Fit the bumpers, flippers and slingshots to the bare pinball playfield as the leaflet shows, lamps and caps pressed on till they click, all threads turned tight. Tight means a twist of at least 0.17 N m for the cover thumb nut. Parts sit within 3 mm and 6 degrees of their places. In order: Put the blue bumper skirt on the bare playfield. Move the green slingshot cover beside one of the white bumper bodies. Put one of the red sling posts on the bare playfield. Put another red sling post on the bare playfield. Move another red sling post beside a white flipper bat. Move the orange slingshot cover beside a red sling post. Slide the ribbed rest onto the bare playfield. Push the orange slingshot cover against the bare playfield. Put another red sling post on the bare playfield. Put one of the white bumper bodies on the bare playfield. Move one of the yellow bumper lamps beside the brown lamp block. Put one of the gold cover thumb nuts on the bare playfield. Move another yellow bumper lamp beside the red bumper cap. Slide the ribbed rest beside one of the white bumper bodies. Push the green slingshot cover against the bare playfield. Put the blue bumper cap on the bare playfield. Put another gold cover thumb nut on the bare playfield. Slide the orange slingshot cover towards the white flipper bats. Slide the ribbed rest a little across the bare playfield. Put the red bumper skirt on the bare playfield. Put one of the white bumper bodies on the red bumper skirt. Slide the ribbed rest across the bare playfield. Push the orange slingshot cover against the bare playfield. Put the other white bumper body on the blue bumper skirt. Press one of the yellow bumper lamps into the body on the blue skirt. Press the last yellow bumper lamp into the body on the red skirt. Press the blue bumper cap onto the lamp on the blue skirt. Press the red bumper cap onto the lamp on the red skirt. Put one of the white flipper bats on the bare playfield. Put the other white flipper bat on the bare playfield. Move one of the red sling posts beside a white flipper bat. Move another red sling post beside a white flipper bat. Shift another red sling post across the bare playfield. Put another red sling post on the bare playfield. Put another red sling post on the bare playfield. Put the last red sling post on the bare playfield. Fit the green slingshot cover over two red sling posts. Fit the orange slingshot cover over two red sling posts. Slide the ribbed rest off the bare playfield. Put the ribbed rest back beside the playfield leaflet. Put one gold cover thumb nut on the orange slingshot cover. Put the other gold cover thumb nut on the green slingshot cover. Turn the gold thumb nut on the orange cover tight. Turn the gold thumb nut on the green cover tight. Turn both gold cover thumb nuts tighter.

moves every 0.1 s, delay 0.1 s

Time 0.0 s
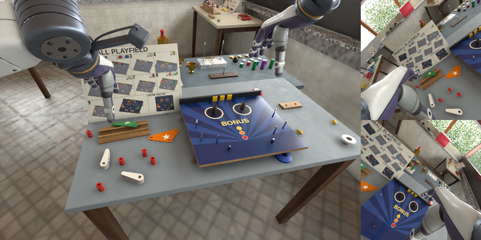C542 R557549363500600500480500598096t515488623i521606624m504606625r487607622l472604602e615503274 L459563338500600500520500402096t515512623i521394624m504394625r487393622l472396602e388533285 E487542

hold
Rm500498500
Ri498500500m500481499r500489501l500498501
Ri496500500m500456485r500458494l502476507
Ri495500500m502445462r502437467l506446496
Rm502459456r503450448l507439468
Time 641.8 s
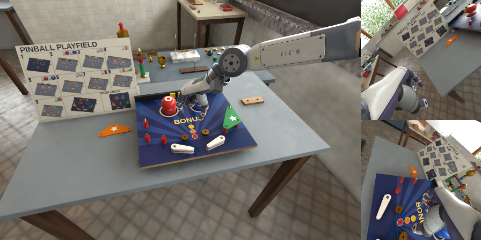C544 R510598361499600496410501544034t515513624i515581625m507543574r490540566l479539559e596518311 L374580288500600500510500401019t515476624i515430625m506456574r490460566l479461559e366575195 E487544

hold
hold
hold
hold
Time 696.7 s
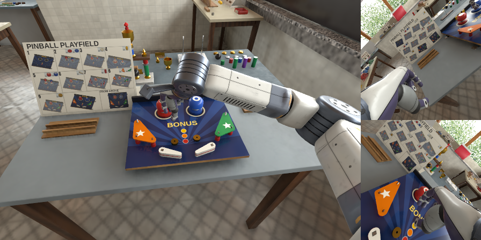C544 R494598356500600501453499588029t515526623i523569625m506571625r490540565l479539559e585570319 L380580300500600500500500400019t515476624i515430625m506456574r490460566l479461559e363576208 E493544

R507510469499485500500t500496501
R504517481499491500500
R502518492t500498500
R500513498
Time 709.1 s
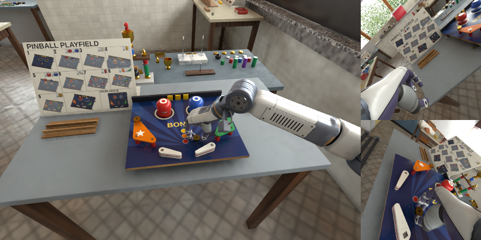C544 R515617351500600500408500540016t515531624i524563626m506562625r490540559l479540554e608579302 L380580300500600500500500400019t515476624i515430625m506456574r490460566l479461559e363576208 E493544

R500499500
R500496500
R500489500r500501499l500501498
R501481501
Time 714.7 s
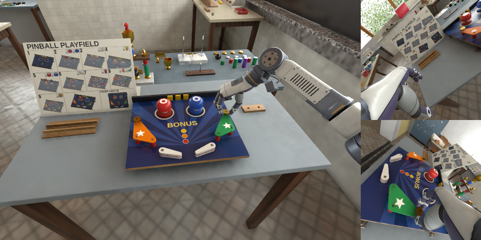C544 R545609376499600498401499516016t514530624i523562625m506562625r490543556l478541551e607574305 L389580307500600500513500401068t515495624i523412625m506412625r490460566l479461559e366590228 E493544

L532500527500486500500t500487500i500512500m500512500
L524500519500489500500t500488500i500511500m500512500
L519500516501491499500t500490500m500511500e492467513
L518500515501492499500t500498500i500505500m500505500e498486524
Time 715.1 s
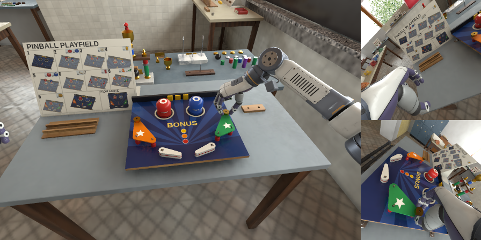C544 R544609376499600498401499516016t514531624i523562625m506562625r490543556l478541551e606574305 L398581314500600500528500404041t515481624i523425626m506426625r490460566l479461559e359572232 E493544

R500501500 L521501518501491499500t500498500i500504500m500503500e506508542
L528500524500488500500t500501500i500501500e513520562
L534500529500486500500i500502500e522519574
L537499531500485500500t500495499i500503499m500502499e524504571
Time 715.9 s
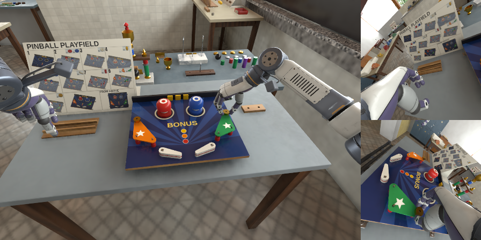C544 R544609376499600498401499516016t514530624i523562625m506562625r490543556l478541551e607574305 L423581334500600500560500420034t515478624i523429625m506429625r490460566l479461559e372565275 E493544

Re500499501 L543500537500480500500m500499500e535448550
Rt502518494i499489496 L545499538500480500500e545453550
L547500539500480500500e552459547
L547500539501479500500e558465543
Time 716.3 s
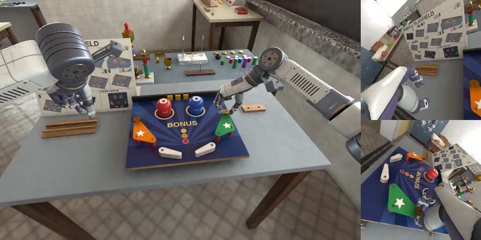C544 R544609376499600498401499516016t514530624i524562625m506562625r490543556l478541551e607573305 L443580351500600499581500442035t515478624i523428625m506428625r490460566l479461559e389546294 E493544

L543501536501479500500e558473536
L539503531501480500500e556480529
L533511527500483500500e551485522
L529520524500487500500e546489517
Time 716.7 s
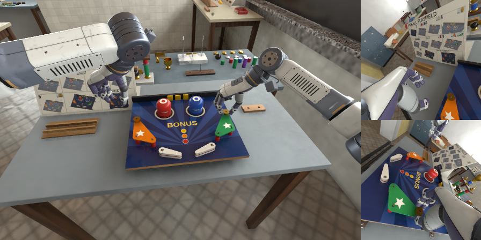C544 R544609376499600498401499516016t514530624i525562625m506562625r490543556l478541551e607573305 L456582361500600500593500462035t515478624i523428625m506428625r490460566l479461559e411537306 E493544

L521535518500492500500e534493511
L514545512e519506507
L506543505e508514505
L502532502
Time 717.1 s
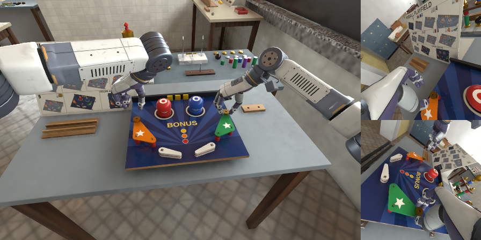C544 R544609376499600498401499516016t514530624i525562625m506562625r490543556l478541551e607573305 L462597366500600499595500469035t515478624i523428625m506428625r490460566l479461559e421538310 E493544

L500516500
hold
hold
Rt503519494
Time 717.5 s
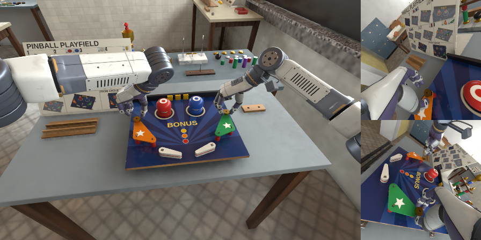C544 R544609376499600498401499516016t514530624i525562625m506562625r490543556l478541551e607573305 L462601366500600500595500469035t515478624i523428625m506428625r490460566l479461559e421540310 E493544

hold
L500503500
L499510501
L499517501501501500500
L499519501
L500515500
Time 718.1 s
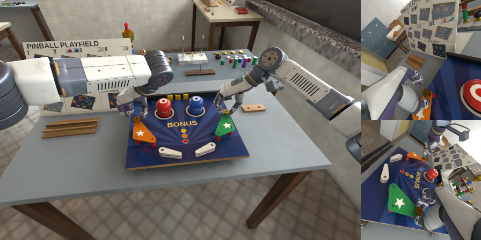C544 R544609376499600498401499516016t514530624i525562625m506562625r490543556l478541551e607573305 L462606367500600501595500468035t515478624i523428625m506428625r490460566l479461559e421543310 E493544

L500508500
hold
L500500500
hold
Lt500495500i500504500m500504500
hold
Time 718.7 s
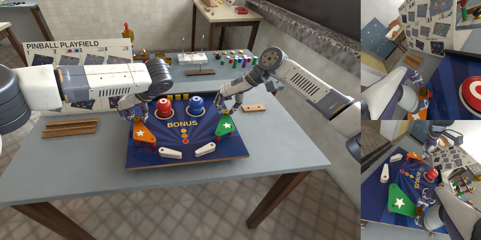C544 R544609376499600498401499516016t514530624i525562625m506562625r490543556l478541551e607573305 L462608367500600501595500468033t515477624i523429625m506429625r490460566l479461559e421544311 E493544

Lt500495500m500504500
Lt500496500i500504500m500504500
Lt500496500m500504500
Rt504519494i497489496 Lt500499500i500504500m500504500
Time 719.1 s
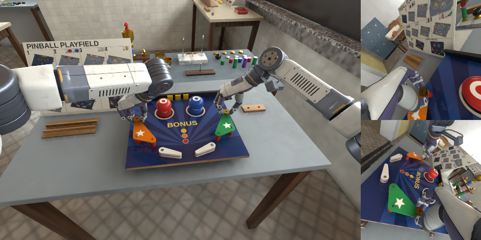C544 R544609376499600498401499516016t514530624i525562625m506562625r490543556l478541551e607573305 L462608367500600501595500468023t515472625i523434625m506434625r490460566l479461559e421544311 E493544

Lt500501500i500504500m500504500
Li500504500m500504500
Lt500499500i500499500m500499500
Lt500490498i500502499m500502499r500500499
Lt501483495i499505498m500505497r500500497l500499498
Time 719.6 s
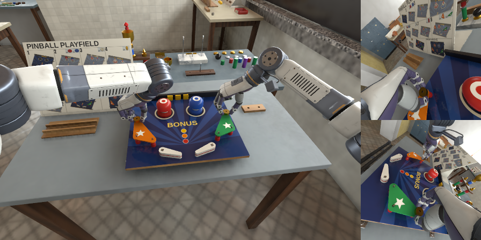C544 R544609376499600498401499515016t514530624i523562625m506562625r490543556l478541551e607573305 L462608367500600501595500468021t515473625i523436625m506437625r490460566l479461559e421544311 E493544

Lt502479493i499509497m500509496l501500497
Lt502481494r500500497l501499497
Li499509497r500500497l501499497
hold
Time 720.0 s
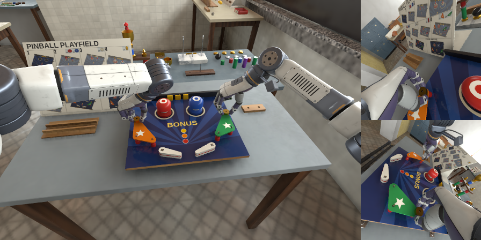C544 R544609376499600498401499515016t514530624i523562625m506562625r490543556l478541551e607573305 L462609367500600501595500468018t515470624i524437625m506437624r491460563l479461556e421545311 E493544

Lr500500497l500500498
R500501500499502500500 L500500500500502500500l500500498
R500501500499515500500 L500500501500520500500r499500497l500500498e484494494
R500501500500531499500 L500500501500542500500
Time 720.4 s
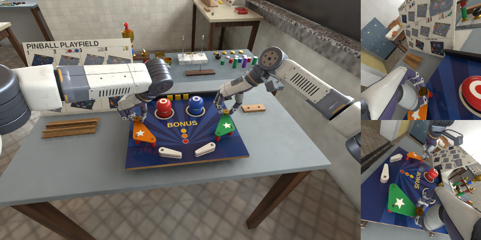C544 R544609375499600497402499522016t515530624i523562625m506562624r490543556l478541551e607573304 L462609367500600500592500460017t515470624i524438625m506438624r490460559l479460553e419544310 E493544

R501501499500541499500 L499500500500557500500r500499498l500499498e456487481
R500501499500544499500 L499500500500561500500
R500501500499544499500 L500500500500562500500
R500501500499544499500 L500500500500561500500r499499499l500499499e455501473
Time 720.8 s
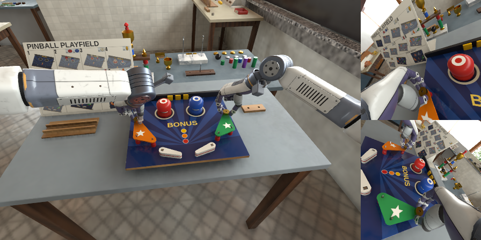C544 R544609376499600498424501565016t515530624i523562625m506562625r490543556l478541551e615572299 L462609367500600500546500411017t516470624i524438625m506438624r491459557l479459551e401541302 E493544

R500501500500541499500 L500500500500556500500
R500500500500538499500 L500500500500552500500e474496480
R500501500500534499500 L501500500500547499500r500498499
R500501500500531499500 L500500500500543499500
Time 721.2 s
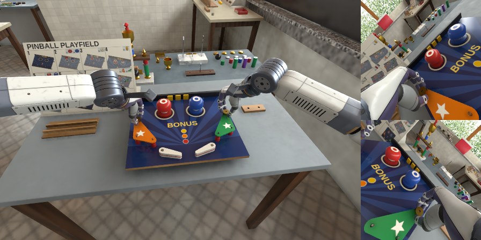C544 R545609376499600497468502595016t515530624i523562625m506562624r490543556l478541551e614572299 L462609367499600500474499403017t516470624i524437625m506438624r490458556l478458551e390540295 E493544

R500500500500528499500t502518495i498488496 L500500500500540499500
R500500500499527499500 L500500500500539499500e495514498
R501501500499528499500 L501500500500539499500
R501501500500528499500 L501500500501539500500e505521507
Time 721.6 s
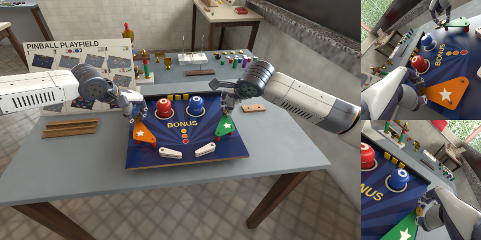C544 R544609375499600498506502600017t515530624i523562625m506562624r490543556l478541551e609573303 L462609367500600500428500430017t516469624i524437625m506438624r490457556l478458550e388546293 E493544

R501501500500529499500 L501500500501540500500
R500501500499533499500 L501500500500546500500
R500501500499537499500 L501500500500552500500
R500501500499540499500 L500500500500557500500e542513527
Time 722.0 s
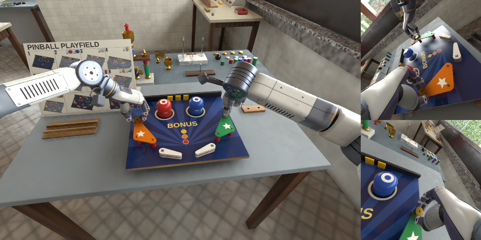C544 R544610376499600498547502588017t515530624i523562625m506562624r490543556l478541551e601575309 L462609367500600500402500481017t516469624i524437625m506438624r490457556l478458550e395556299 E493544

R500501499499542499500e468496520 L500500500500559500500
R500501499499543499500t502520494m500494498e471478521 L501500500500561501500
R500501500499542498500e474456521 L501500500500560501500
R501500500499530499500e482462515 L501499499500543500500t499482494
